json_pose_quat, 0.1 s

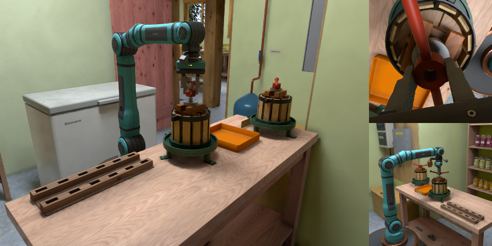R 462 373 285, 0 0 -100, -8 -100 0, 38. Base. Camera 1502 406 500, -95 -5 -32, -6 100 0
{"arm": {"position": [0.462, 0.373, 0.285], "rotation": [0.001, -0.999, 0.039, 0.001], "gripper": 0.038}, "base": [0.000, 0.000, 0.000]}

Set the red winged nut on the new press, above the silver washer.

{"arm": {"position": [0.463, 0.373, 0.284], "rotation": [0.001, -0.969, 0.249, 0.002], "gripper": 0.028}}
